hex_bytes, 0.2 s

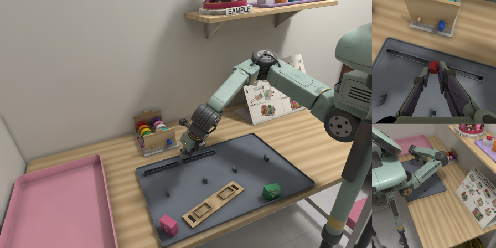R -44 589 771, -31 86 40, 78 0 62, 21. Base. Camera 668, -4 51 86, 100 7 0

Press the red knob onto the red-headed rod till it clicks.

91C7438F67839978B6EB4800800800
